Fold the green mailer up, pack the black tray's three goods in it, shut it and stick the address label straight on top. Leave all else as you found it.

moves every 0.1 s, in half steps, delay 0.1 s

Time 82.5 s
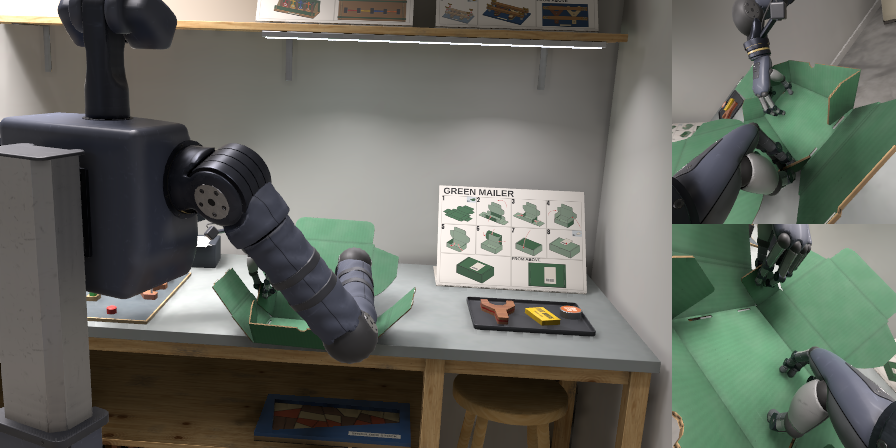C514 R503661645500600501483499598057t515514623i524586625m506587625r490541564l479539558e507621542 L461647674505599510409500541000t515463625i524448626m506447626r490460566l478461559e364594659

Lt502480492m499505497r500500497l501499497
Lt502480493i498510496m500506498r500500497
Lr500500497l501500498
Lm500507497r500500497l500500498
hold
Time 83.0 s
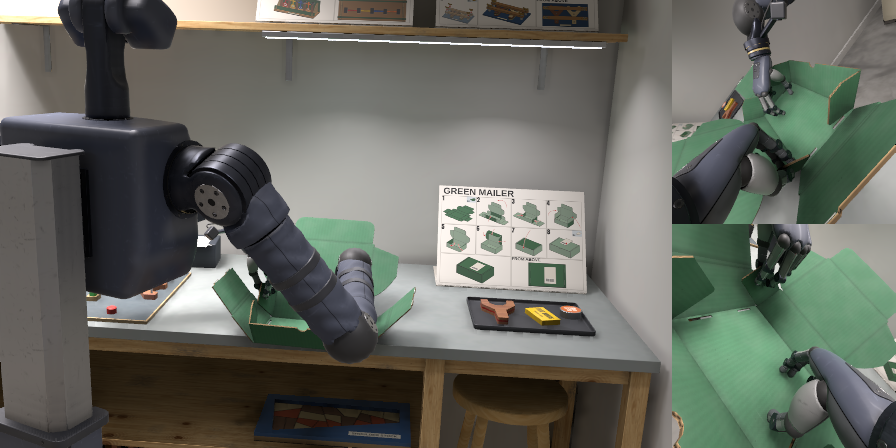C514 R503661645500600501483499598057t515514623i524586625m506587625r490541564l479539558e507621542 L461647674505599510409500541000t516461624i525448626m506448625r490460561l479460556e364594659

L504504498499498502500i496511495r500499497l500500498
L508506484499490502500
L513510469496480502500m499506497r500499498l500499498
L514514465496474502500
R502532488l500500501 L513516469499472502500
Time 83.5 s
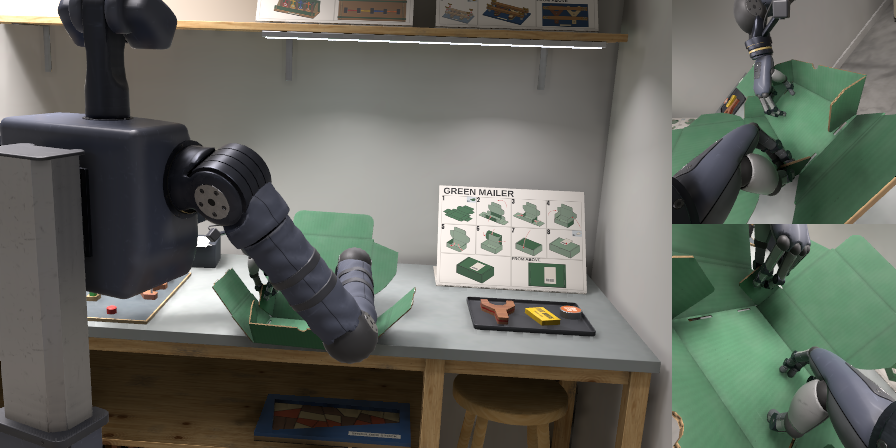C514 R503661645500600501483499598057t515514623i524586625m506587625r490541564l479539558e507621542 L462648671504600509406501534000t515461624i524449626m506449624r490459558l479460553e363595658

R502508486t500493501i500501500r500500501 L513518475499474502500m500506498r499499499l500499499e494506498
R503478484499502502500t500492501i500502500m501500500 L511516481499478502500
R506442484506510502500t500489500i500507500m501504500r500500501l500500501 L508510491500488500500
R507414485514518502500t500495500i500503500m500503500 Lt503481492r500499499
R507408480521530500500t500490500i500509500m500510500
